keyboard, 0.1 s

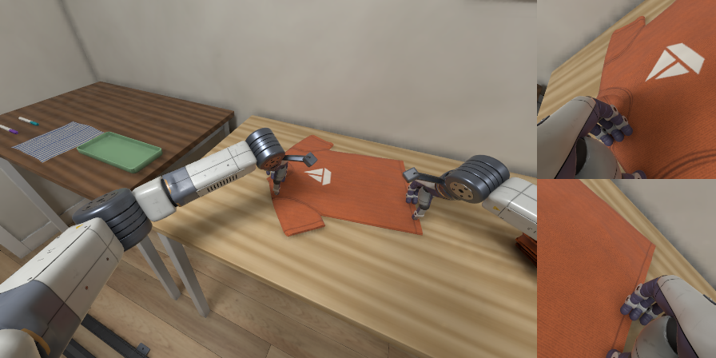R 403 487 437, 0 100 0, 24 0 97, 45, tips 15 17 124, 21 76 125, 4 77 125, -12 78 122, -27 79 109. L 33 487 531, 1 100 0, -24 0 -97, 45, tips 15 -17 124, 21 -76 125, 4 -77 126, -12 -78 122, -28 -79 109. Base. Camera 511, 0 66 75, 100 0 0

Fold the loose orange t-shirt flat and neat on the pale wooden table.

R> f3 L> f2
